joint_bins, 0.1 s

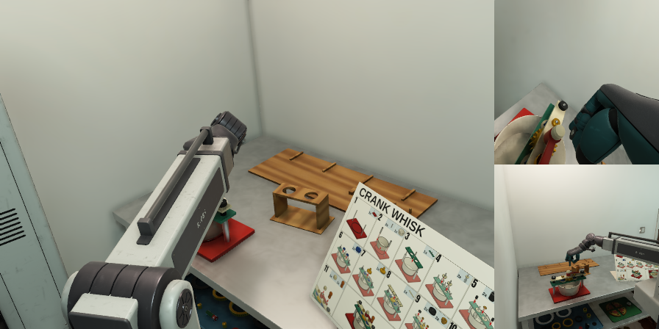R joints -43 94 53 46 -66 -67, 405 520 1070, 0 27 -96, -18 95 27, 0, tips 22 45 80, 18 50 119, 6 37 87, -9 31 78, -19 32 71. Torso joints 696. Base. Camera -44 -593 1701, 42 78 -47, 84 -53 -11

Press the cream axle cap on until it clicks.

127 126 129 128 130 127 0 128 128 128 128 128 128 128 128 128 128 128 128 128 128 128 128 128 128 128
